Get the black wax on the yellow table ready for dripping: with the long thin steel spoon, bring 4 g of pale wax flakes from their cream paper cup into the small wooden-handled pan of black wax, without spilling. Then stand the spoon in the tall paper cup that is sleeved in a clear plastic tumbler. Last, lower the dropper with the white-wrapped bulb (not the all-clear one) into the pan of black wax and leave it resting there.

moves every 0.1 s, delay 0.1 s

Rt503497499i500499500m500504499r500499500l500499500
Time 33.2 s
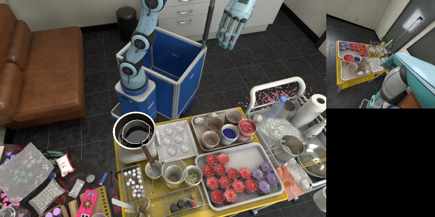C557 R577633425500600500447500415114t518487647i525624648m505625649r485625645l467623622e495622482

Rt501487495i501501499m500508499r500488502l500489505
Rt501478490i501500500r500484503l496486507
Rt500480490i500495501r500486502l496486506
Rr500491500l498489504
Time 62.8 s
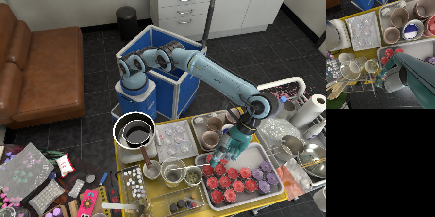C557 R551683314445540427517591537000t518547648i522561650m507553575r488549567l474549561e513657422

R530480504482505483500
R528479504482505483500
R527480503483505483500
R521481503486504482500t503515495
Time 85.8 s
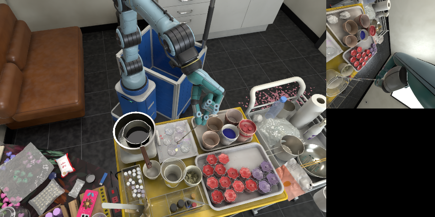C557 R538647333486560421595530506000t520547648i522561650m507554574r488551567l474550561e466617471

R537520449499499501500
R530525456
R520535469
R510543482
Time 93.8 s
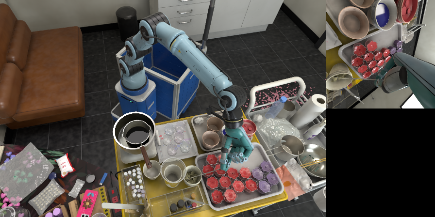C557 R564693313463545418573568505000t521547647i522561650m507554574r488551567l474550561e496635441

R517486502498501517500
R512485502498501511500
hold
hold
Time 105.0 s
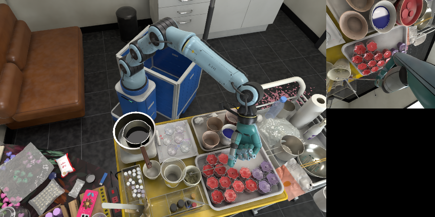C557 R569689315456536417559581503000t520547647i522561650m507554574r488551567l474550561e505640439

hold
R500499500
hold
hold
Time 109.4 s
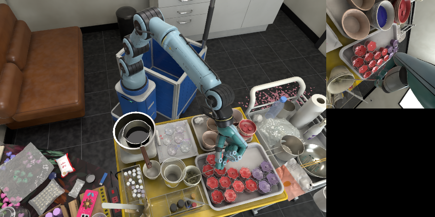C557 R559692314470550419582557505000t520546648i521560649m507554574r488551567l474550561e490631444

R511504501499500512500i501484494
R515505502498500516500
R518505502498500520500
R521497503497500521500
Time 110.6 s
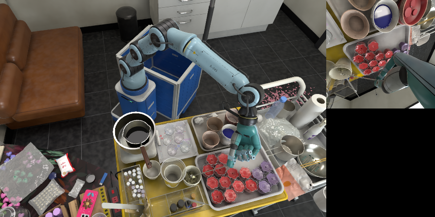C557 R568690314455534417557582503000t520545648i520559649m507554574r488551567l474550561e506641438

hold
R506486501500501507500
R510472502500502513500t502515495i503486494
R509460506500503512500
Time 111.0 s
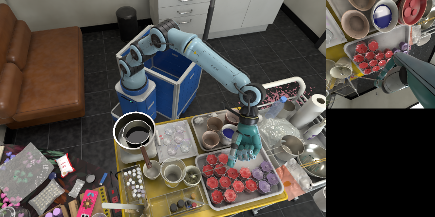C557 R569688315453532418554584502000t520545648i520559649m507554574r488551567l474550561e507642438

R502455511t502516494
R490458521
R479466531500500500500
R469474541500500499500t502514495i501483493
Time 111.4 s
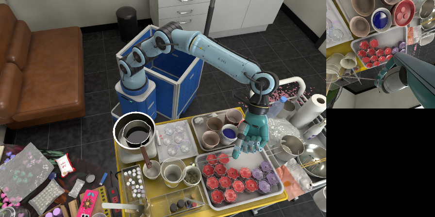C557 R569675319449528419547588501000t520547647i522561649m507554574r488551567l474550561e511644437

R463478548500500498500
R461480551501500497500
R459481552501501497500
R458482550501501497500
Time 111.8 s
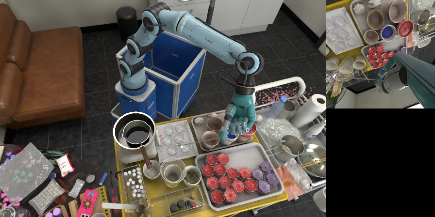C557 R558667334450529418549587501000t521547647i523560649m507554574r488551567l474550561e498631451

R457483548501501497500
R453483540501500496500
R449485530502500494500
R442487517502501493500
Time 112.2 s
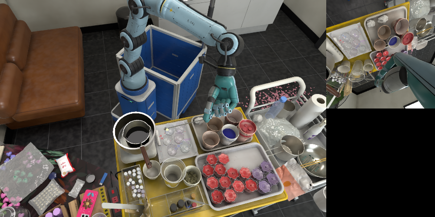C557 R543662348451531418552586501000t521547647i523560649m507554574r488551567l474550561e483621467

R438488506502501492500
R435489498502501491500
R437489496501500491500
R454492496501500493500
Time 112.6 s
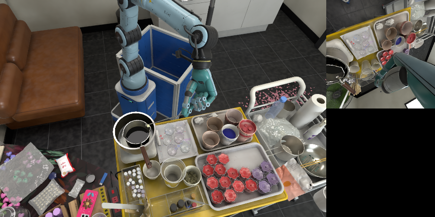C557 R523658350454537419559580503000t521547647i523560649m507554574r488551567l474550561e468617477

hold
R491498499
hold
hold
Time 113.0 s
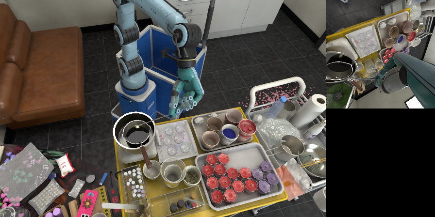C557 R515657350456539419563577503000t521547647i523560649m507554574r488551567l474550561e462615482

hold
R482495501499501487500
R465490501499501474500
R450484502498501465500
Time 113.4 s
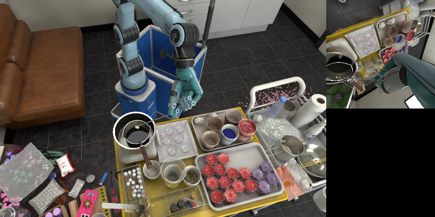C557 R512657350458542420568573503000t521547647i523560649m507554574r488551567l474550561e461615483

R448482502497501462500
R448482503496501462500
R449482504496501463500
R448484504496501464500
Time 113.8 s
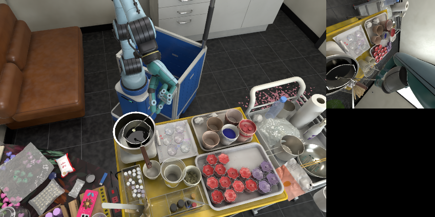C557 R497652351478554419592539501000t521547647i523560649m507554574r488551567l474550561e453615497

R448487504496501464500
R447491504495502463500
R444497504495502462500
R441503504495502460500t503515495e511498496
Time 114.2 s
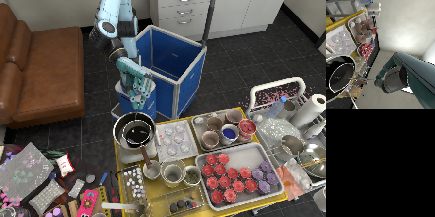C557 R481649352500556417600499499000t521547647i523560649m507554574r488551567l474550561e454615506

R440509504495502459500
R442513504495502460500
R458511503496502471500
R476507501497501483500
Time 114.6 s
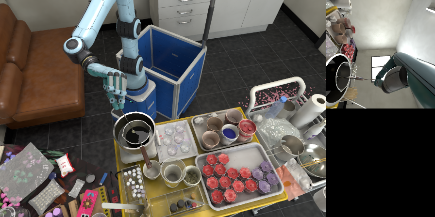C557 R463651354522547414590456499000t521546648i523560649m507554574r488551567l474550561e457615503

hold
hold
hold
hold
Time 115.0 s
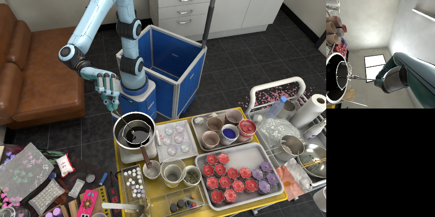C557 R460652354525543413585448499000t521546648i523560649m507554574r488551567l474550561e456615500

hold
hold
hold
R500493479512500496500
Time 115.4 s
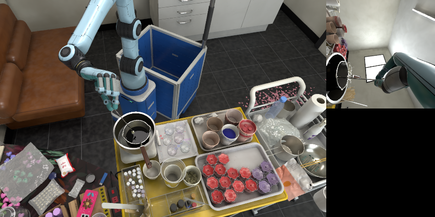C557 R460652354525543413585448499000t521546648i523560649m507554574r488551567l474550561e456615500

R498488458524499491500
R495491443533498487500
R491498441537498486500
R487509444538498485500
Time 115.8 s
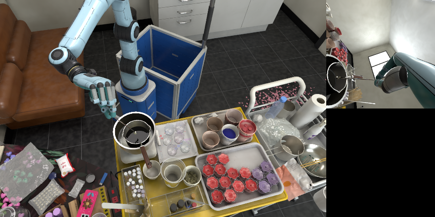C557 R459650342532561427580442486000t521546648i523560649m507554574r488551567l474550561e452615489

R484519446538499485500
R483529451538499485500
R484535454538499485500
R486541458538499485500
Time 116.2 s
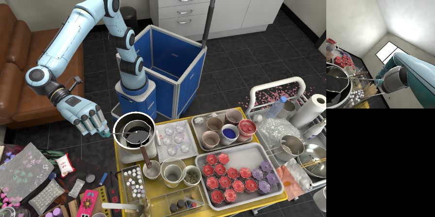C557 R455657326545580460571441462000t521546648i523560649m507554574r488551567l474550561e443619463

R488543463536499485500
R492532475526499489500
R496518487
hold
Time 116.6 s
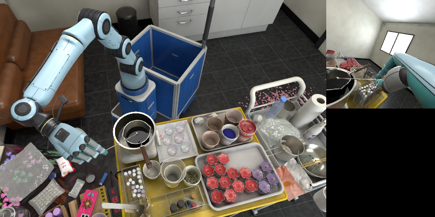C557 R452670317557582491564449442000t521546648i523560649m507554574r488551567l474550561e435629439

hold
hold
hold
R515481505493496508500
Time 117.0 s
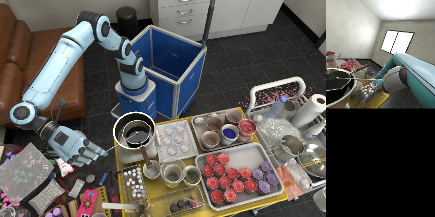C557 R452671316558581493563450441000t521546648i523560649m507554574r488551567l474550561e434631437

R530462510486493516500
R544446515480490523500
R548444519478489525500
R555449522477488525500
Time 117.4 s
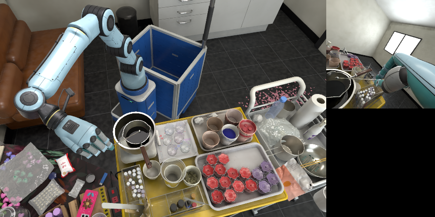C557 R461660319544588484576454454000t521546648i523560649m507554574r488551567l474550561e439627442

R561454525477488525500t504515494
R569463528478488525500
R575471530479489524500
R580479532479489524500
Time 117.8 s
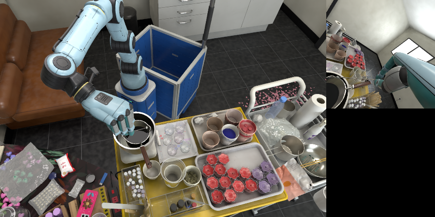C557 R480646326522591466592469475000t521546647i523560649m507554574r488551567l474550561e449621454

R581484533479489523500
R581490529479489522500
R580496521480489521500
R577504504482490519500
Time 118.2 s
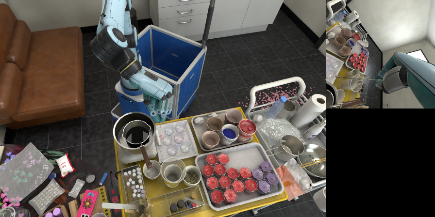C557 R505641335503584446599490491000t522546647i523560649m507554574r488551567l474550561e457617468

R575511486484491518500
R572518469486492516500
R570523460486493515500
R567527456487493514500
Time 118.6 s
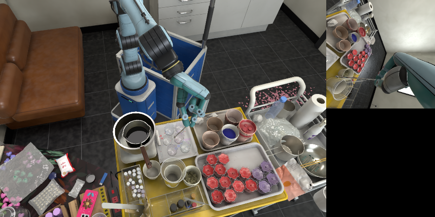C557 R529644329493573432599511501000t522546647i523560649m507554574r488551567l474550561e464618466

R562531458488493512500
R550538466490494510500
R536544477492496507500
R519549489
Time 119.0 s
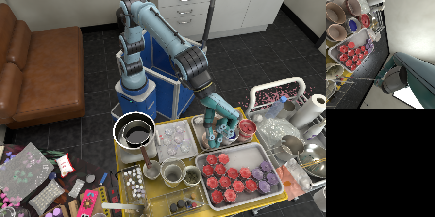C557 R547654316488563423597525506000t522546647i523560649m507554574r488551567l474550561e475624452

R506553498498499500500
R495552502499499497500
R490547503500500494500
R488539502501500493500
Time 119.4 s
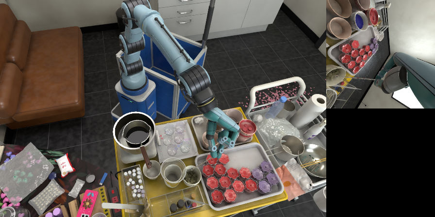C557 R550670315489560421596525506000t522546647i523560649m507554574r488551567l474550561e477624452

R490531500501500494500
R495523500
R500517500
R503513501500500501500
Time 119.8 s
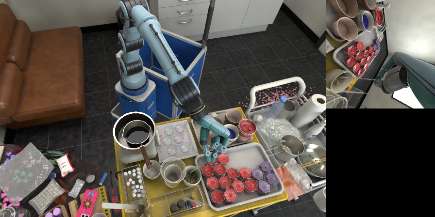C557 R548680315493561421598520507000t522546647i523560649m507554574r488551567l474550561e475624453

R505510501500500502500
R507510501500500503500
R507509501500500503500
R508509501500500504500
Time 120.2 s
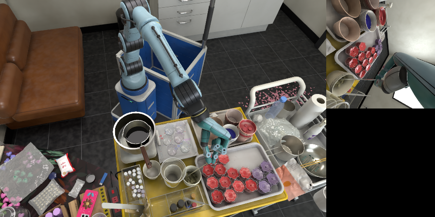C557 R549683316492561421597522506000t521546647i523560649m507554574r488551567l474550561e476624452

R507508501499500505500
R508507501499500506500
R508506501499500507500
R508506501500500508500
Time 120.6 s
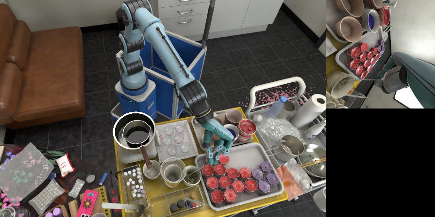C557 R551686316488560421596527506000t521546647i523560649m507554574r488551567l474550561e478625451

R508506501500500508500
R508505501499500508500
R509505501499500509500
R509505501499500509500
